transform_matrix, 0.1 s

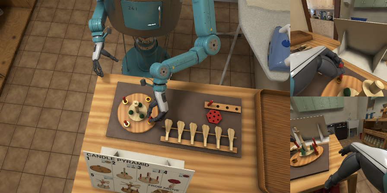R 367 -168 85, 46 59 -66, 81 -59 4, 96, tips 15 -12 123, 21 106 124, 4 106 125. L 639 73 130, 51 -49 -71, -69 -73 1, 7, tips 16 -35 124, 24 -56 125, 6 -58 125. Base. Camera 852 85 1034, -33 -5 -94, -7 100 -3
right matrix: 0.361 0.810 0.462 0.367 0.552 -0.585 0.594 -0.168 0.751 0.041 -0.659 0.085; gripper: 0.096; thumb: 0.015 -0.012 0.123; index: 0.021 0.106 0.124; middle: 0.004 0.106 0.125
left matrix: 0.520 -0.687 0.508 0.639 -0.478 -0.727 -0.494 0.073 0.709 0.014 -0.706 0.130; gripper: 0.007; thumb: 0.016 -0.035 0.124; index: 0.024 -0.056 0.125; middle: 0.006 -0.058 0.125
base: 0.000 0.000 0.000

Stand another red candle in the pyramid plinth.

right matrix: 0.361 0.810 0.462 0.367 0.552 -0.585 0.594 -0.168 0.752 0.041 -0.658 0.086
left matrix: 0.518 -0.687 0.509 0.639 -0.476 -0.727 -0.495 0.072 0.710 0.014 -0.704 0.120; gripper: 0.000; thumb: 0.017 -0.047 0.120; index: 0.023 -0.050 0.122; middle: 0.006 -0.052 0.122
